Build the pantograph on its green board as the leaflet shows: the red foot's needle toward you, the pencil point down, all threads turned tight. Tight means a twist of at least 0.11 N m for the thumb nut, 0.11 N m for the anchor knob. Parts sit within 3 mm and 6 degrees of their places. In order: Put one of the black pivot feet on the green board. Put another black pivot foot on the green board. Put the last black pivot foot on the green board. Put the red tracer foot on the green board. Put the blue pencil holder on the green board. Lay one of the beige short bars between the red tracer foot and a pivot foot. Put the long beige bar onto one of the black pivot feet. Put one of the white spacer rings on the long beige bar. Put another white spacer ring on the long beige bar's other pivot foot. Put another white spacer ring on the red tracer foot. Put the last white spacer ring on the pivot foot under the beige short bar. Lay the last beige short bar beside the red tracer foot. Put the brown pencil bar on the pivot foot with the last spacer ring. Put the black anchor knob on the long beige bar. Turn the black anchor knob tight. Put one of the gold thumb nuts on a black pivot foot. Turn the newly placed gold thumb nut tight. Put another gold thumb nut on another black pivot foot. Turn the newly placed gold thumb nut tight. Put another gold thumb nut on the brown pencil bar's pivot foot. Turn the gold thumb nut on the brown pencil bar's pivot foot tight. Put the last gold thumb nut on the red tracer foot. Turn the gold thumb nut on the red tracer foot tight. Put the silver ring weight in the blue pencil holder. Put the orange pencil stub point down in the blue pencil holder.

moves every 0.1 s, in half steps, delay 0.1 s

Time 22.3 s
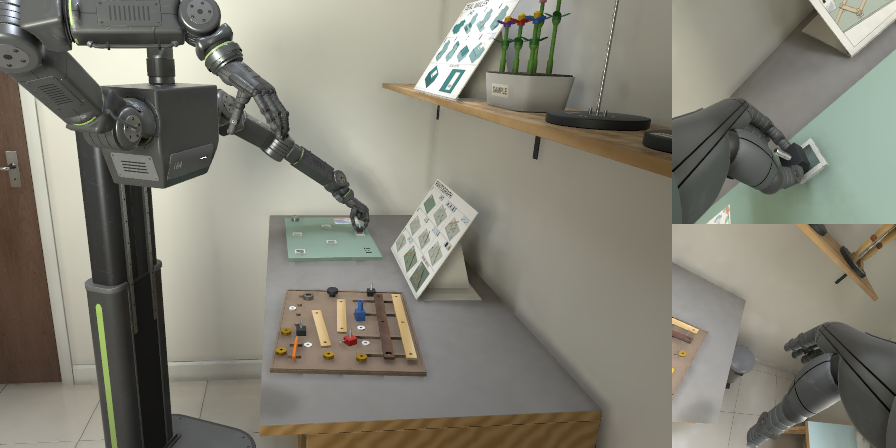C518 R471535481500600500595500470080t513490603i518589604m503590605r489590602l476588586e375498469 L530657729502600500401502489010t513477604i513445605m506462553r491464547l482465543e456574691

L498508496
L498510496498498499500
L498510499
L497508501500500500500
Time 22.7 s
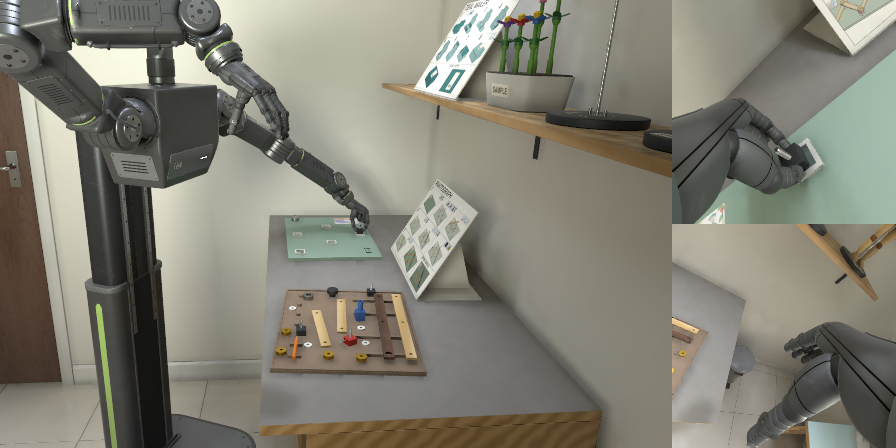C518 R471535481500600500595500470080t513490603i518589604m503590605r489590602l476588586e375498469 L530658729503600499401503487010t513477604i513445605m506462553r491464547l482465543e457576689

L498498499500500500500
hold
hold
hold
